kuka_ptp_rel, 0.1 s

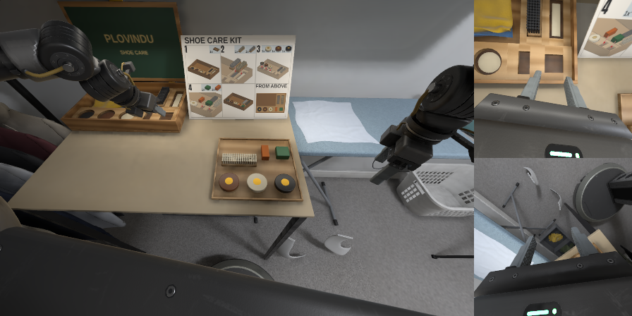R joints 130 43 -120 126 -73 22 103, 430 -300 1022, 0 0 -100, -91 41 0, 70. L joints 112 60 -106 117 -69 -18 -38, 571 389 1001, 56 1 -83, -4 -100 -3, 46. Torso joints 690. Base. Head 10 52. Camera 123 13 1379, 61 11 -79, 18 -98 0

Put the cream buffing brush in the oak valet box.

R: PTP_REL {A1 0.04, A2 0.03, A3 0.01, A4 0.07, A5 -0.01, A6 0.01, A7 0.04}
L: PTP_REL {A1 0.03, A2 -0.73, A3 0.50, A4 0.85, A5 0.14, A6 1.94, A7 -2.22}
